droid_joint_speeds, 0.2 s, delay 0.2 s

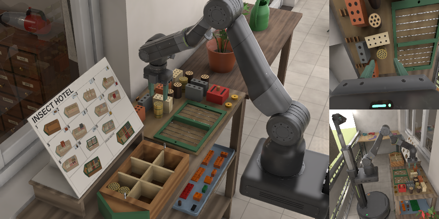R joints 5 44 77 1 59 -89, 599 -113 965, 0 1 -100, -99 11 0, 54. Torso joints 492. Base. Camera -94 1282 1995, 35 -74 -58, -90 -43 0

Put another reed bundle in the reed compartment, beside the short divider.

[0.01, 0.01, 0.01, 0.00, -0.02, -0.02, 0.51, 0.000, 0.000, 0.000, 0.00]
